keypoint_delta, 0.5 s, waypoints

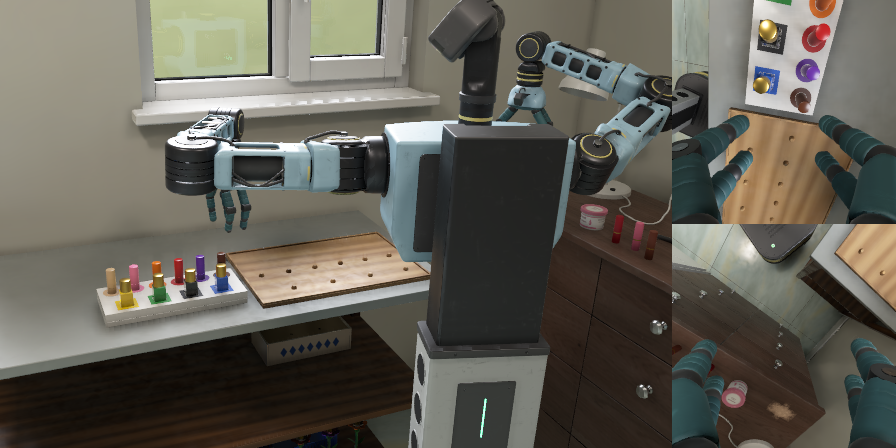R 459 430 1686, 0 100 0, -88 0 48, 112, tips 19 -66 131, 19 66 131, -19 66 131, -19 -66 131. L -226 591 1523, 0 100 -1, -57 1 82, 59, tips 19 37 131, 19 -38 131, -19 -37 131, -19 38 131. Base. Camera 1552, 1 36 93, 100 -3 0

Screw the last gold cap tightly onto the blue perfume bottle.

R500500500r500500500 L497491523497501503502501496t500501500i500500500m500500500r500500500 B500500500
